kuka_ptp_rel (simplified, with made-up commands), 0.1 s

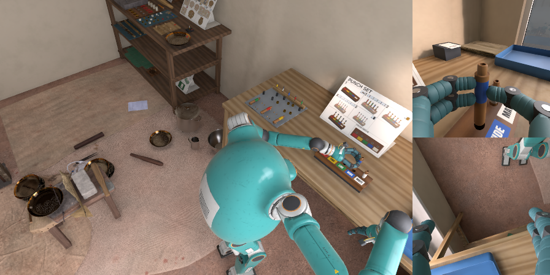R joints 121 120 -97 132 -71 93 125, 277 -403 238, 0 0 -100, 0 100 0, 126, tips 0 -75 146, 12 74 147, -12 74 147. L joints 42 25 -31 97 -154 28 -78, 616 -4 131, 76 -62 -17, -63 -77 -1, 12, tips 0 15 129, 12 -14 131, -12 -14 131. Torso joints 471. Base. Camera -410 -584 1306, 21 63 -75, 95 -31 0

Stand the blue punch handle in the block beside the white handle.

L: PTP_REL {A1 -0.07, A2 -0.01, A3 -0.01, A4 0.00, A5 -0.03, A6 -0.06, A7 -0.02}
L: GRIP(0.0)
